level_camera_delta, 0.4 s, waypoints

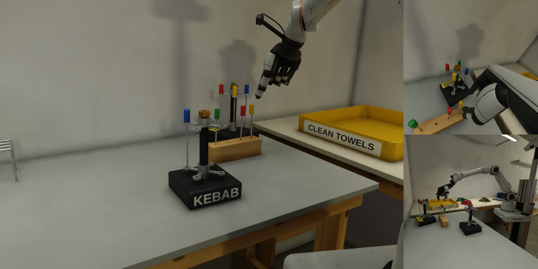R 197 190 1113, -37 93 6, 21 2 98, 25, tips 21 35 177, 22 99 178, 9 62 105, -14 57 94, -31 56 84. Camera 417, 0 30 96, 100 -1 0

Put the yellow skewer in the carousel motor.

R487528503501500498491t500507500i500493500m500500500r500500500l500500500
